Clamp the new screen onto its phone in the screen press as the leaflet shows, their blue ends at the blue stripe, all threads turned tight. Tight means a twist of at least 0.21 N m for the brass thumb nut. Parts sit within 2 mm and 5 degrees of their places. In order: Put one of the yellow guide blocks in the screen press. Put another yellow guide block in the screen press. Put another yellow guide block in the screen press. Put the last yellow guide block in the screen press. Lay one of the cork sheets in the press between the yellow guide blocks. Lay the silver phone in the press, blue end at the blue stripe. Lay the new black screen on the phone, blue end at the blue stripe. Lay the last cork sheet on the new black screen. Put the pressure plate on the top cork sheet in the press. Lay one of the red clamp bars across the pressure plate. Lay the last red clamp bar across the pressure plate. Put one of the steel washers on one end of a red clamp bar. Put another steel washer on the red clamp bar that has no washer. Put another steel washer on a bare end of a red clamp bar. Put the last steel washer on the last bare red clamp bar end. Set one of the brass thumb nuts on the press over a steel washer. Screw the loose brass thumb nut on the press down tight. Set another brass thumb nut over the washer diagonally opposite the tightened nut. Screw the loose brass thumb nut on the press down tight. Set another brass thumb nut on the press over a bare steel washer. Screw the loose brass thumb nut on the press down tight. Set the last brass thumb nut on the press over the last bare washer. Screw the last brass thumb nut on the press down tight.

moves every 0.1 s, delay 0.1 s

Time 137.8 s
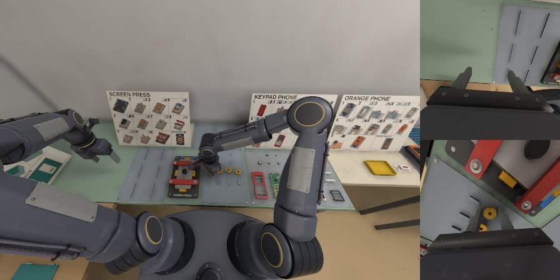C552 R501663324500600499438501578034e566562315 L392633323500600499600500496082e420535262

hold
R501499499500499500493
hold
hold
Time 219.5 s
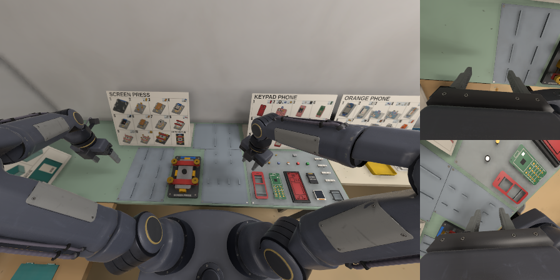C552 R544633319499600500563500423041e574532259 L391633324500600499600500496082e420535262

R500500499
hold
hold
hold
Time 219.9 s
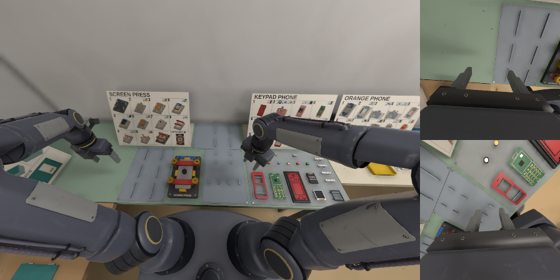C552 R545633319500600500563500423041e574532260 L392633324500600499600500496082e420535262

hold
hold
hold
hold
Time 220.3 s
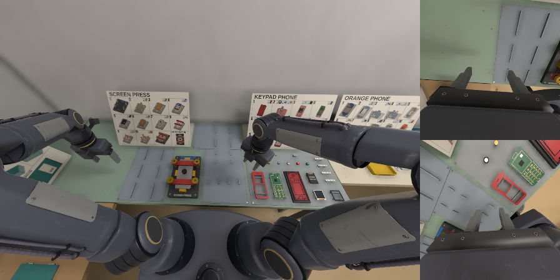C552 R545633319500600500563500423041e574532260 L392633324500600499600500496082e420535262

hold
hold
hold
hold
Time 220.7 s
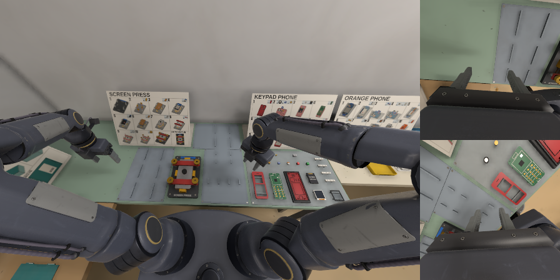C552 R545633319500600500563500423041e574532260 L392633324500600499600500496082e420535262

done
